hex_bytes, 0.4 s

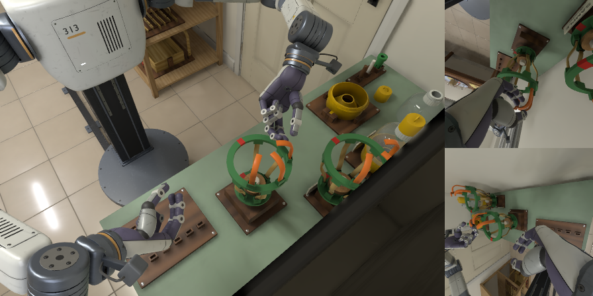R -97 520 225, 24 12 96, 47 85 -23, 17, tips 15 31 124, 24 63 125, 6 63 125, -10 40 66, -21 40 59. L 137 522 366, -1 7 -100, 58 -81 -6, 17, tips 15 -31 125, 24 -63 125, 6 -62 125, -10 -40 66, -21 -39 59. Base. Camera 812, 0 85 53, 100 0 0

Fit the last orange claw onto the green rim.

800800800800800800D1F8008008008008008008008008008008008008008008007C79D456C800800800D40800800800800800800800800800800800800800800800800800800
